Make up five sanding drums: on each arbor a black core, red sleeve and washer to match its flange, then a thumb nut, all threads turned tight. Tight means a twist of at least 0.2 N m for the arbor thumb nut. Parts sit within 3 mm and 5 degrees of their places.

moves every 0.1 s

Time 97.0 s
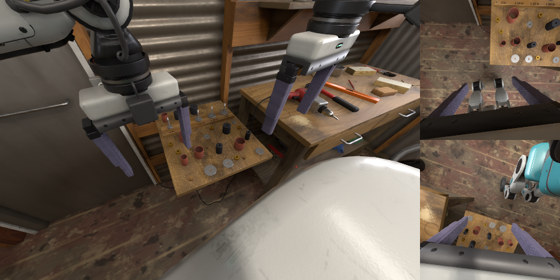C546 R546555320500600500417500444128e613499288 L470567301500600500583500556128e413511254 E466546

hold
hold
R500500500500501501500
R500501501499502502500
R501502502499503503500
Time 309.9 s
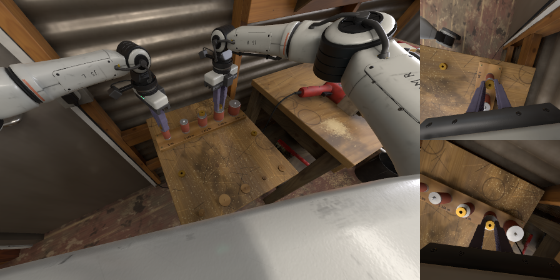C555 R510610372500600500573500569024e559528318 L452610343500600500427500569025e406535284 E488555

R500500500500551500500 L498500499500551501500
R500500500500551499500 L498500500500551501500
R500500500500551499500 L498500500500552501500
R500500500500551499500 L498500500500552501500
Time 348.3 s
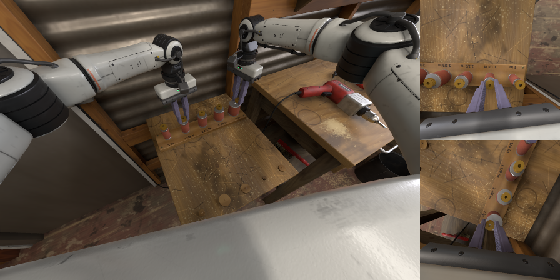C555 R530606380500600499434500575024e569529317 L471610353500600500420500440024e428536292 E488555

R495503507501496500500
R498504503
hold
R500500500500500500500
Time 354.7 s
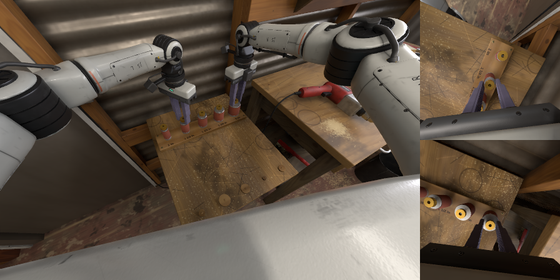C555 R529611382500600500570500571034e565530317 L471610353500600500410500543034e428537292 E488555

R500499500500445500500 L500500500500445500500
R500499500500445500500 L500500500500445500500
R500500500500445500500 L500500500500445500500
R500500500500445500500 L500500500500445500500
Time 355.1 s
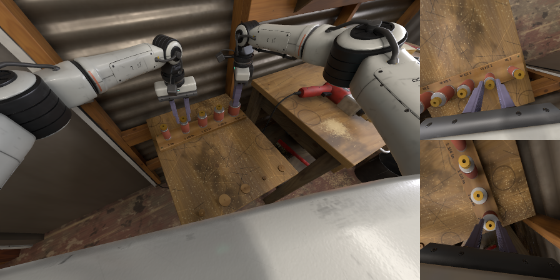C555 R529610382500600500495500600034e566531318 L471610353500600500407500463034e428537292 E488555

R500501500500446500500 L500500500500444500500
R500501500499446500500 L500500500500444501500
R500500500499445500500 L500500500500445501500
R500499500500445500500 L500499500500445500500
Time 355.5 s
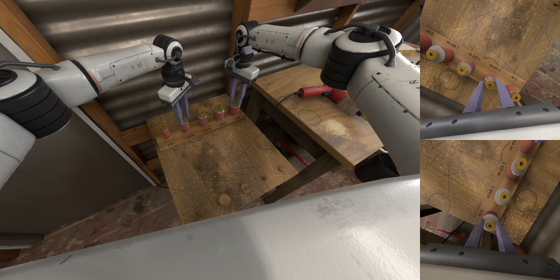C555 R529610382500600500423500564034e566533318 L471610353500600500465500406034e428537292 E488555

R500500500500445500500 L500499500500445500500
R500500500500445500500 L500500500500445500500
R500500501500445500500e499498500 L500500500500444500500e499500500
R501500500500449500500 L500500500500448500500
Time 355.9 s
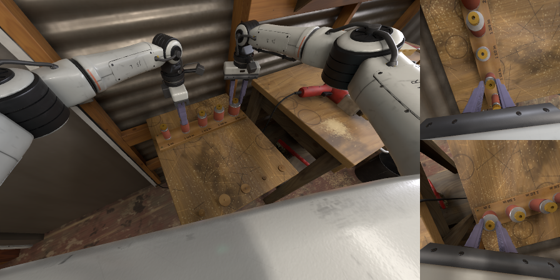C555 R529610382500600500401500487034e566532318 L471609353500600500546500411034e428536292 E488555

R499499500500468500500 L500500500500468500500
L500500500500489500500
hold
R501500500500500500479 L500500500500500500480
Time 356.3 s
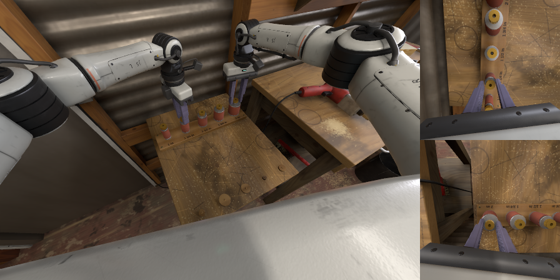C555 R529609382500600500405500469034e566532318 L471609353500600500562500421034e428536292 E488555

hold
R500500500
hold
hold
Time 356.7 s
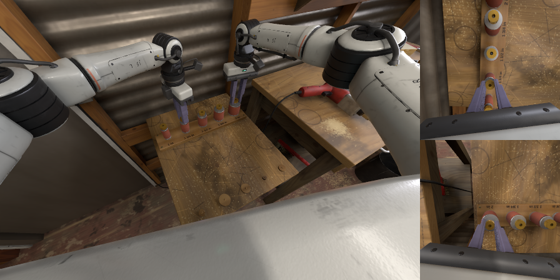C555 R529609382500600500405500469025e566532318 L471609353500600500562500421024e428536292 E488555

hold
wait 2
R500500500500523500500 L499500500500523500500
R500500500500546500500 L499500500500546500500
R500500500500554500500 L499500500500555500500
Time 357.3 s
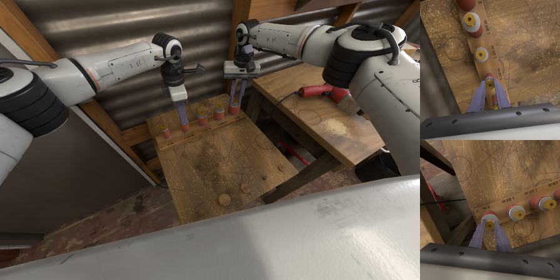C555 R529609382500600500401500512024e566532317 L471609353500600500523500403024e428536292 E488555

R500500500500555500500 L499500501500555500500
R500500500500555500500 L499500501500555500500
R500500500500555500500 L499500501500555500500
R500500500500555500500 L499500501500556500500
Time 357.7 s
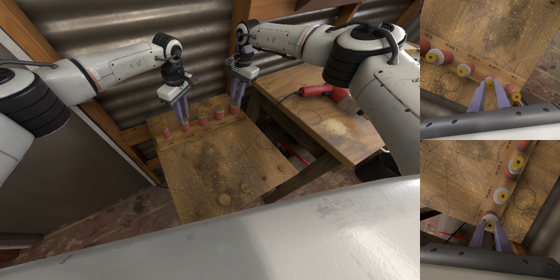C555 R529609382500600500434500575024e566531318 L471609353500600500452500412024e428536292 E488555

R500500500500555500500 L499500501500556500500
R500500500500555500500e498496501 L499500501501555500500
R500500500500555500500 L499500501501555500500
R500500500500555500500 L499500501500555500500
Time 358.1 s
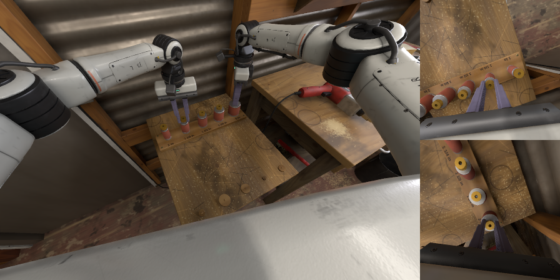C555 R529610382500600500520500598024e565531318 L471610353500600500401500487024e428537292 E488555

R500500500500554500500 L499500501500555500500
R500500499500554499500 L499500501500556500500
R500500499500555500500 L499500501500556500500
R500500499500555500500 L499500501500555500500
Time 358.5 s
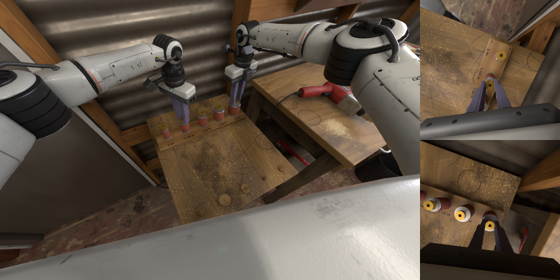C555 R529610382500600500580500560024e565530317 L471610353500600500418500557024e428537292 E488555

R500500499499555500500 L499500501500555500500
R500500499499555500500e496495500 L500500501500555500500
R500500499500555499500 L500500501500556500500
R500500499500555499500 L500500501500556500500
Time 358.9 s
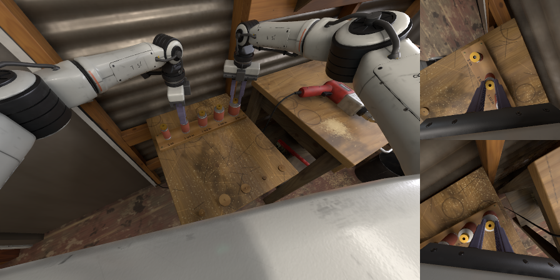C555 R529610382500600500596500472024e565528317 L471610353500600500497500600024e428537292 E488555

R500500499499555500500 L500500501500555500500
R499501499499555500500 L500500501500555500500
R499501499500555500500 L500500500500556500500
R499501499500554500500 L500500500500556500500
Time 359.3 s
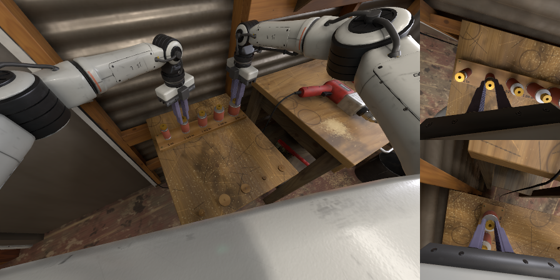C555 R529610382500600500545500410024e564527317 L471610353500600500572500570024e428537292 E488555

R499501499499554500500 L500500500500555500500
R499501499500555500500 L500500500500555500500
R499501499500555500500 L500500500500556500500
R499501500499555500500 L500500500500556500500
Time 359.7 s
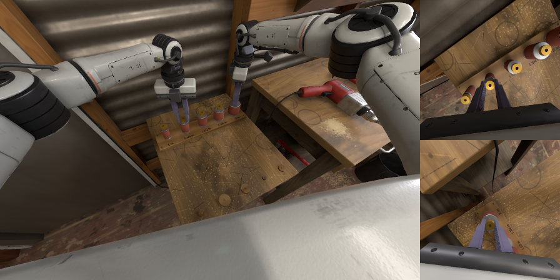C555 R529610382500600500465500406024e564526317 L471610353500600500600500494024e427537292 E488555

R499501500499551500510 L499500500500551500510
R499500500500532500500 L499500500500532500500
R499500500500512500500
L499500500500502500500
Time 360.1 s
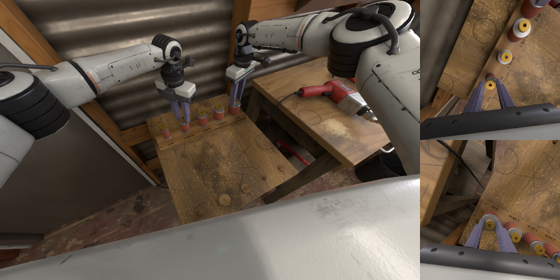C555 R529610382500600500431500427034e563526317 L471610353500600500590500456034e427537291 E488555

hold
hold
hold
hold
R501500500500477500500e501498499 L500500500500477500500
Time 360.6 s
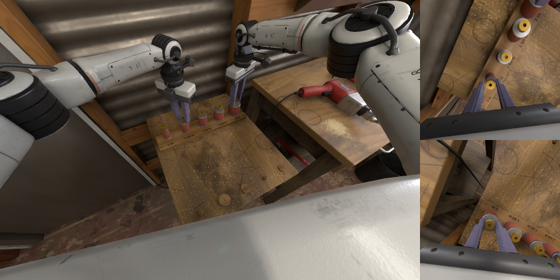C555 R529610382500600500435500424034e563526317 L471610353500600500591500460034e427537291 E488555

R501500500500454500500 L500500500500454500500
R500500500500445500500 L501500500499445500500
R500501500500445500500 L501501500499444500500
R500500500500445500500 L500500500500445500500
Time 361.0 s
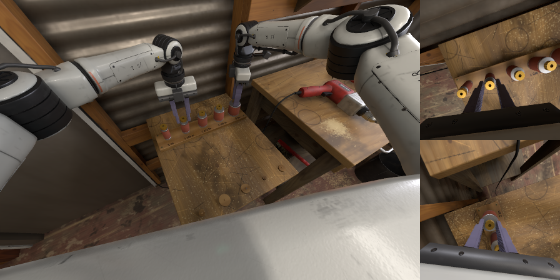C555 R529610382500600500510500400034e563527317 L471610353500600500592500539034e428538292 E488555

R500500500500445500500 L499500500500445500500
R499500500500445501500 L499500500500445500500
R500501500500445501500 L501500500500445500500
R501500500500445500500 L501500500500444500500
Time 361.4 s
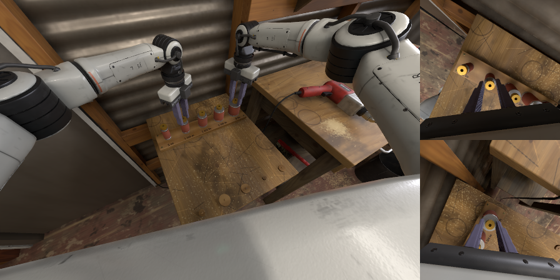C555 R529610382500600500580500440034e565528317 L471610353500600500533500594034e428538292 E488555

R500500500500445500500 L500500500500444500500
R500500501500446500500 L499500500500445500500
R500500501500446500500 L500500500500445500500
R500500500500445500500e501499499 L500500500500445500500
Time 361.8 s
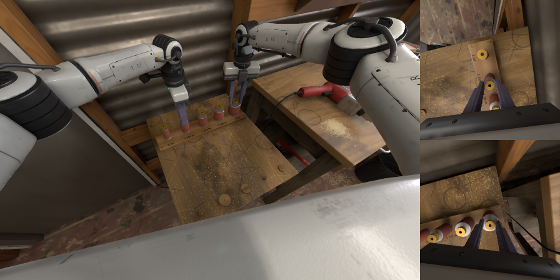C555 R529610382500600500598500518034e565530318 L471610353500600500452500588034e428538292 E488555

R500500500500445501500 L500500500500445500500
R500500500500445501500 L500500500500445500500
R500500500500445500500 L500500500500444500500
R500500500500445500500 L500500500500444500500
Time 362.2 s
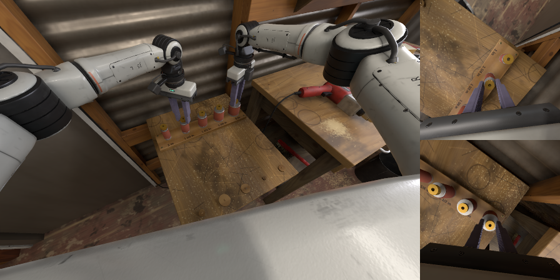C555 R529611382500600500562500579034e565530317 L471610353500600500406500534034e428538292 E488555

R500500500500445500500 L500500500500445500500
R500500500500445500500 L500500500500445501500
R499500500500445500500 L500500500500445501500
R500500500500445500500 L500500500500445500500e501496501
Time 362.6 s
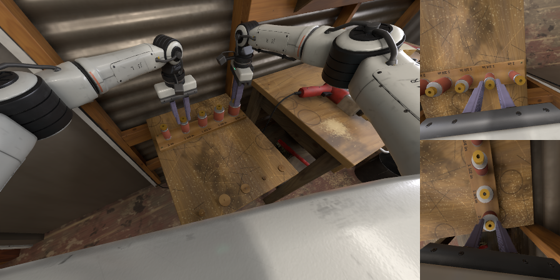C555 R529611382500600500474500596034e566532318 L471611353500600500417500445034e428538292 E488555

R500500500500445500500 L500500500500445500500
R500500500499446500500 L500500500501444500500
R500501500499446500500 L500500500500444500500
R500500500500445500500 L499500500500445500500
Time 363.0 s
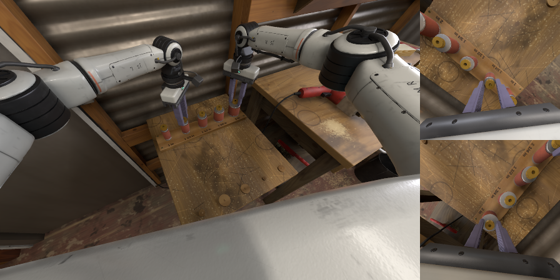C555 R529611382500600500411500546034e565533318 L471611353500600500486500401034e428537292 E488555

R501500500500445500500 L501500500500445500500
R500500500500445500500 L500500500500445500500
R500500500500449500500 L500500500500449500500
R500500500500468500500 L500500500500468500500
